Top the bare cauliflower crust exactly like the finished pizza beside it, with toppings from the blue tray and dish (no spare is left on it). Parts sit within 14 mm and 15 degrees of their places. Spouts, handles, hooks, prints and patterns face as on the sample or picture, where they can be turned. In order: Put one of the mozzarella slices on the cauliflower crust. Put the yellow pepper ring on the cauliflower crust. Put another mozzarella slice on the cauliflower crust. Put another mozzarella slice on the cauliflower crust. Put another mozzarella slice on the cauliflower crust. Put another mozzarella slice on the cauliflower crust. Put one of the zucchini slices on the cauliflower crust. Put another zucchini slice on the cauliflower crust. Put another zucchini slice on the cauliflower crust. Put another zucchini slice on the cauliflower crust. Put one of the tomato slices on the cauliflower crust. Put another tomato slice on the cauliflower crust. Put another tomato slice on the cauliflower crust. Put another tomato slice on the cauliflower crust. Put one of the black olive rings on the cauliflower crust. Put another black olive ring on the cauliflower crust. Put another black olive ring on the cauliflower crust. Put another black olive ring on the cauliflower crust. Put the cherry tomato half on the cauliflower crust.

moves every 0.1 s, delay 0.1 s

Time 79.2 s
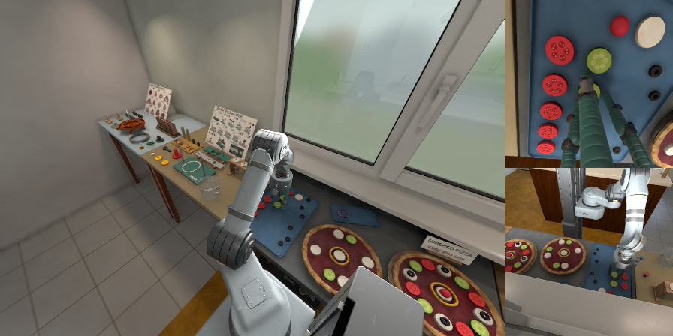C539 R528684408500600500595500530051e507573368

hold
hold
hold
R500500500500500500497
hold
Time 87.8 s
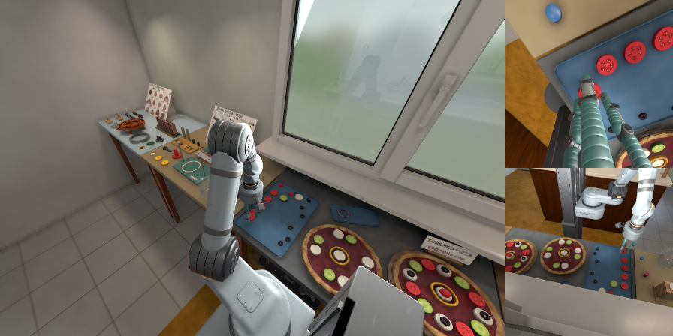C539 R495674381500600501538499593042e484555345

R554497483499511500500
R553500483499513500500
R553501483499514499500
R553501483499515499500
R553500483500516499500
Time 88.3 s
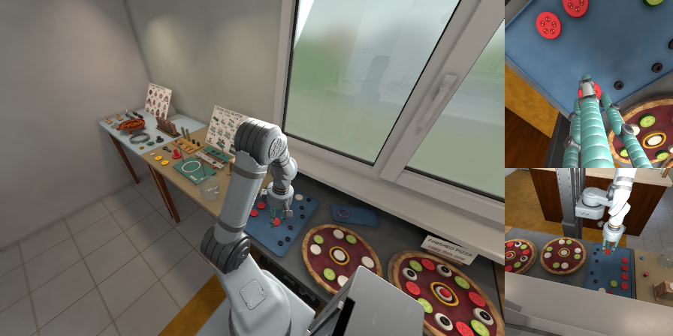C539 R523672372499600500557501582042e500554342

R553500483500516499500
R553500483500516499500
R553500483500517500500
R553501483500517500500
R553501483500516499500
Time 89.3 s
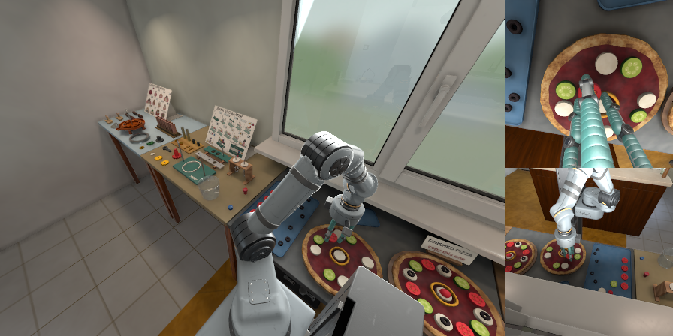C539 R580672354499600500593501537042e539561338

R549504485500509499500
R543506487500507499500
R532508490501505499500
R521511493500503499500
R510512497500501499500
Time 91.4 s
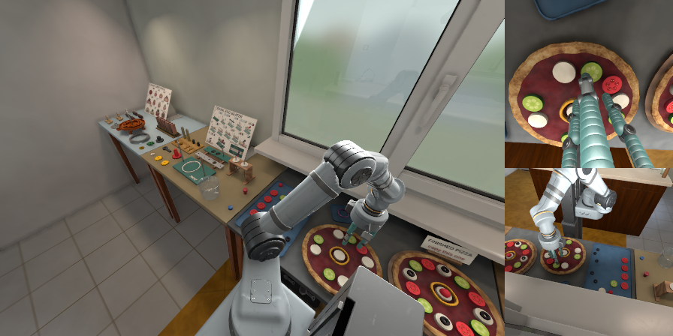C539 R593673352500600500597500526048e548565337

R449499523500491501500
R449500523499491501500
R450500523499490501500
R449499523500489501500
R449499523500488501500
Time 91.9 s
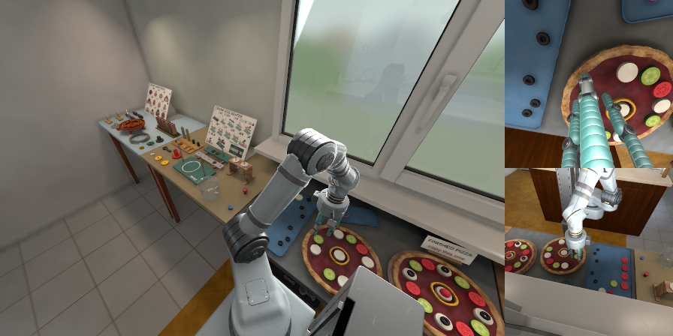C539 R566672364500600500591500541048e528560342

R449500523500488500500
R449500523500489500500
R449500523500489501500
R449500523500489501500
R450500523500490501500
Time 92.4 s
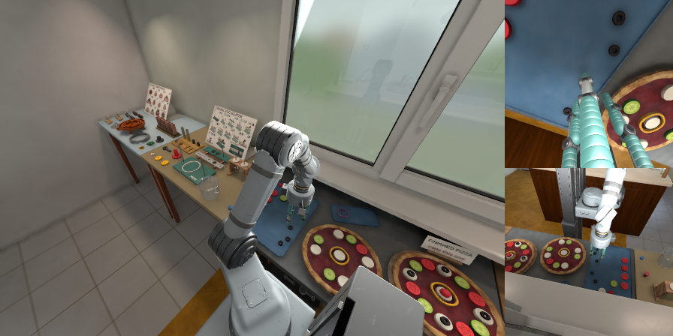C539 R538672377500600500580500560048e510557346

R450500523501490500500
R449501523501491500500
R449503522500493501500
R451506522500494501500
R459512520501495501500
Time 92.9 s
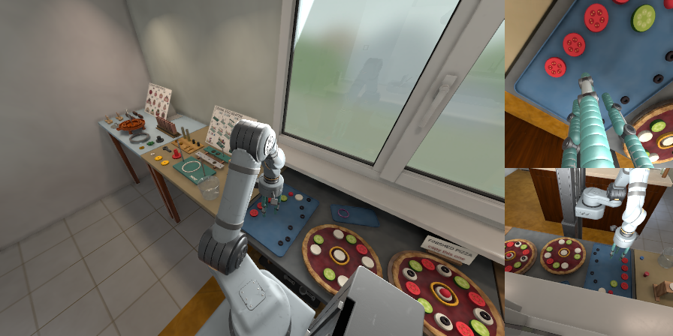C539 R511673389500600500569500573048e494558351

R468516515501496501500
R482516508
R493513503
R499508501
R501503500
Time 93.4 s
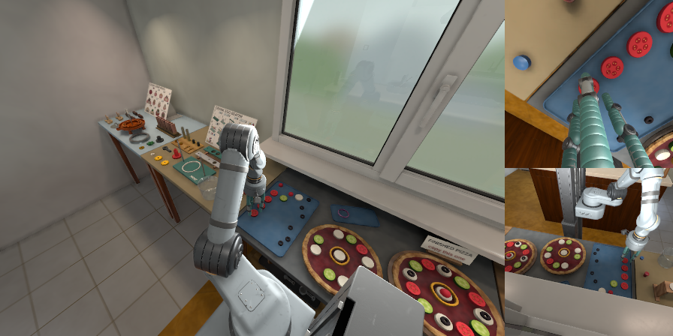C539 R497680395500600500565500576048e487563357

hold
hold
R500505499
R500509499
R500510499
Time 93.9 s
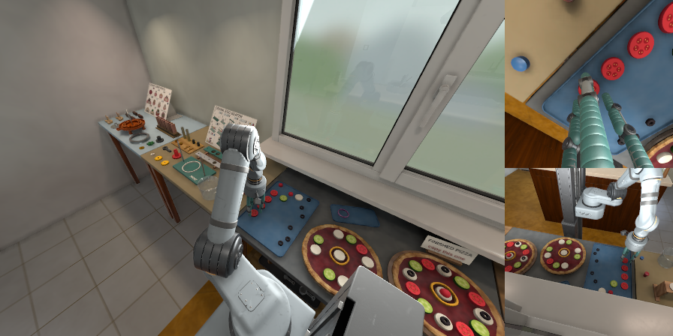C539 R497681395499600500565500576048e487563358

R500507500500500500493
R500504500
R500502500
hold
hold
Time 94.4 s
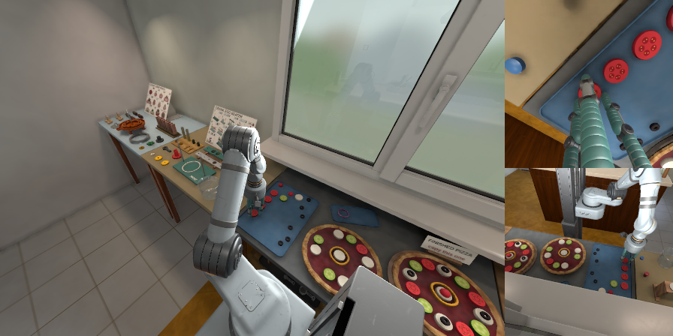C539 R497685395499600500565500576042e487565359

hold
hold
R500494500
R501486499
R507478495
R515474488
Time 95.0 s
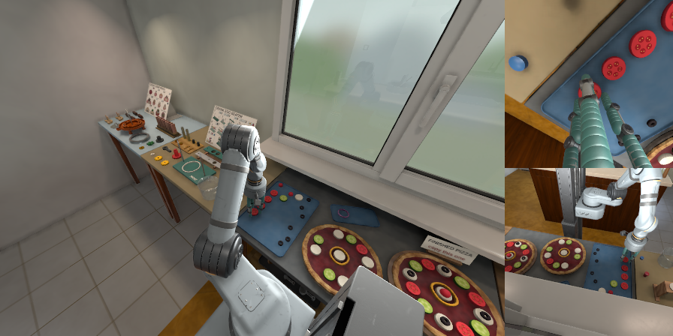C539 R497681394499600500565500576042e487564358

R526477479
R535485470
R540492466
R541497465499501500500
R542500465
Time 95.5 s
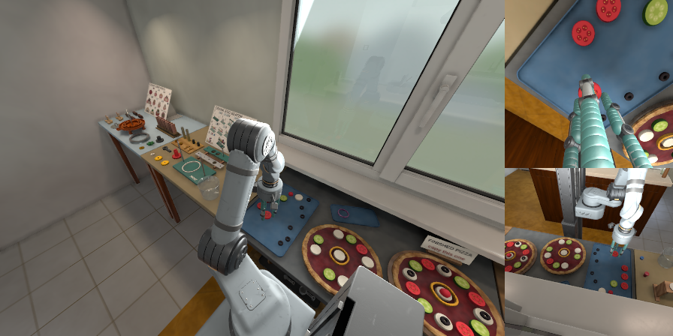C539 R514672381499600501565500576042e494555347

R542501465499501499500
R542500464499501499500
R541500464
R541501464499501500500
R542501464e525502487
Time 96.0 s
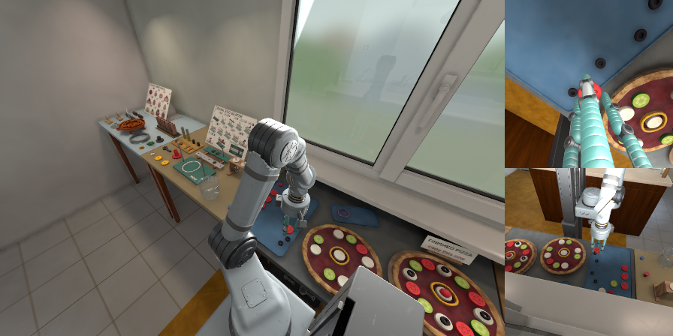C539 R536672362499600501566500575042e507553339

R542500465499501500500
R541500465499502499500
R542501465
R542501465
R542500464500501500500
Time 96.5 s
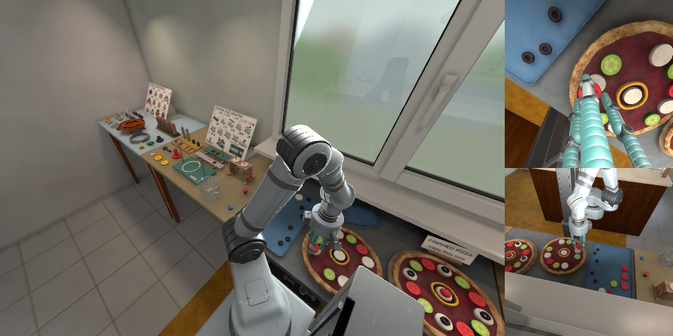C539 R558672343499600500568500574042e521553332

R541500464
R541501465
R541502465499501499500
R538504468
R533506472
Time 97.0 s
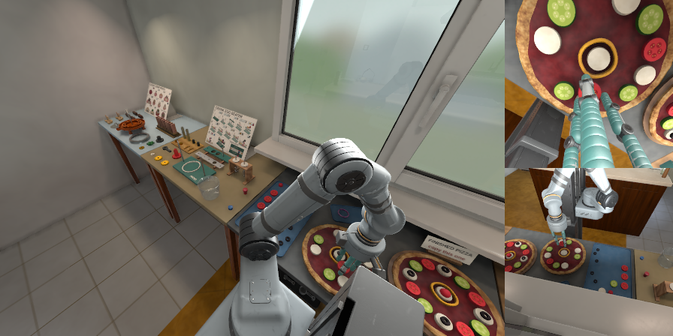C539 R580673324499600500569500573042e539556323

R524509479
R515511487
R507512494
R502511499
R500508500
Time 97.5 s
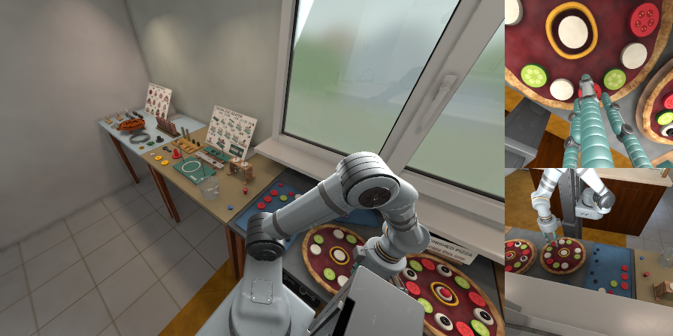C539 R590678316499600500569500573042e550561318

R499504500500500500506
R500502500
hold
hold
hold
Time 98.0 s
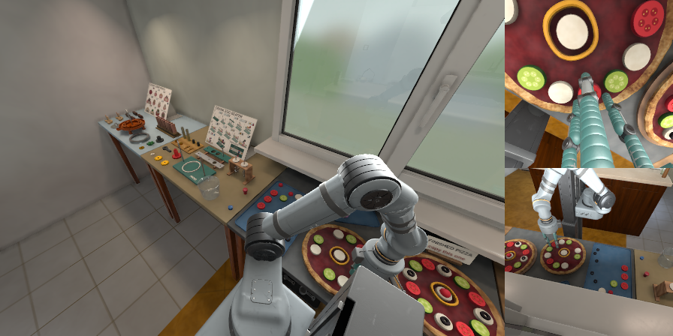C539 R590680316499600500569500573048e552563318

hold
R500494500
R499487502500500500503
R492484508
R483485517500501500500
R474489529
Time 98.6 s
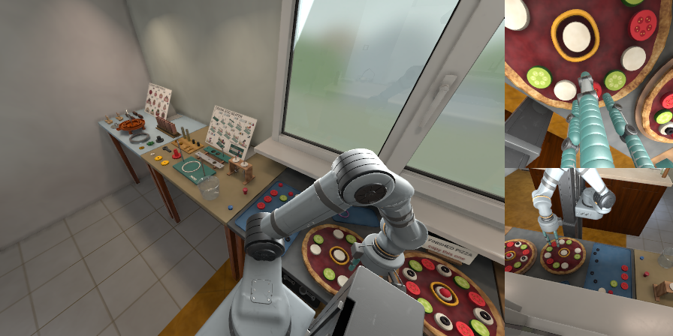C539 R587675319499600500569500572051e548560319

R466493538
R462497541
R462499541500501500500
R461500542
R462500542500501501500
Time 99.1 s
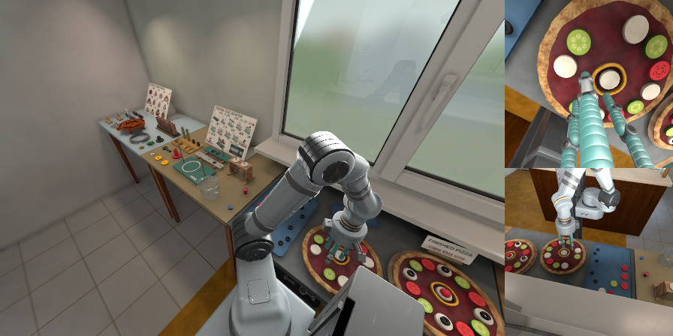C539 R569672339500600500570500571051e532555329

R462500542500501501500
R462500542501501500500
R462500541501501500500
R462499541501502501500
R462499542
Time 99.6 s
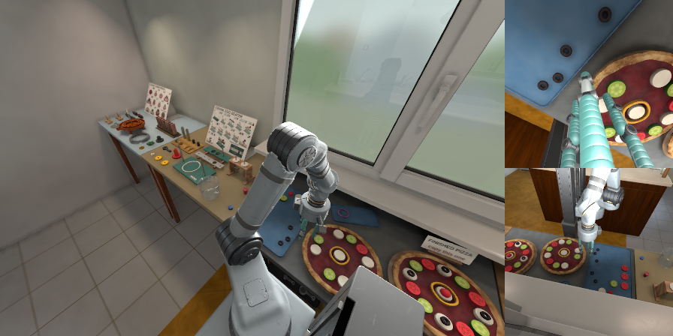C539 R548672361500600500572500570051e517555338

R462500542501501500500
R462500542501501500500
R461500542
R462501542500501501500
R463501541
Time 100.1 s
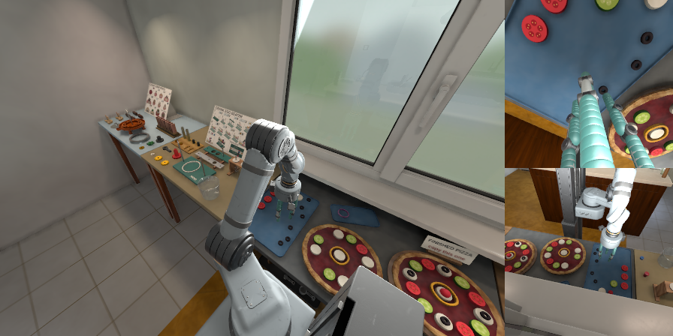C539 R527672383500600500573501568051e505557348

R462503541501501500500
R463506540
R468512535
R476517527
R487517516
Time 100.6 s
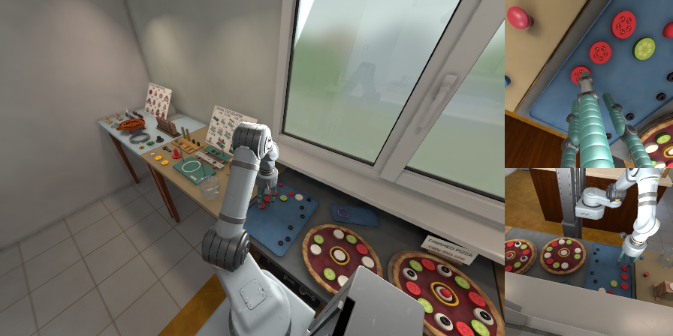C539 R509676403500600499574501567051e495563360

R496513506
R500507501
hold
hold
R501505500500501500500
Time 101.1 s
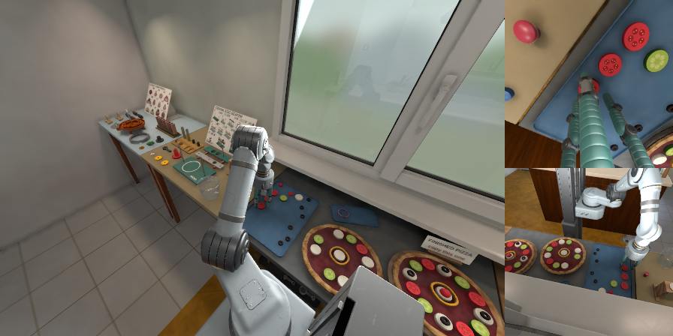C539 R506680406500600500574500567051e493568365

R500510500
R500511501
R500508500500500500490
R500504500
hold
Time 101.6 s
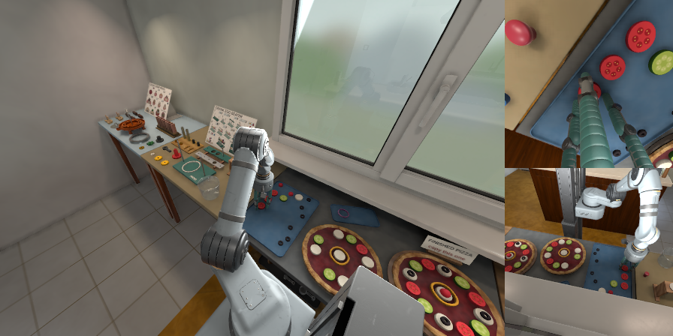C539 R506684406500600500575501567046e494570366

hold
R501494500501500500497
R502487499
R506479496500502500496
R514475492499505500508
